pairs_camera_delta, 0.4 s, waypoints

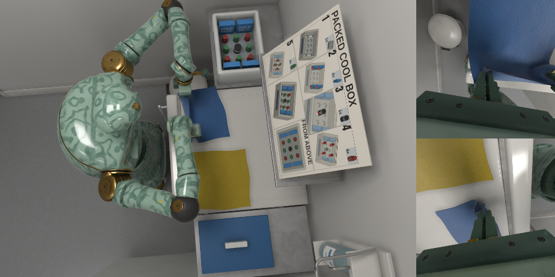R -70 -11 1245, 15 16 98, -98 12 13, 3. L -99 -192 1259, -5 33 94, 10 94 -33, 4. Base. Camera 1277, 0 -21 -98

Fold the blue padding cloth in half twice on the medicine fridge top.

R: position x=-39 y=+8 z=+21 rotation rx=-1.5 ry=-1.7 rz=+0.4 grip=-3 | L: position x=-38 y=+9 z=+29 rotation rx=-1.8 ry=-4.7 rz=+1.1 grip=-4
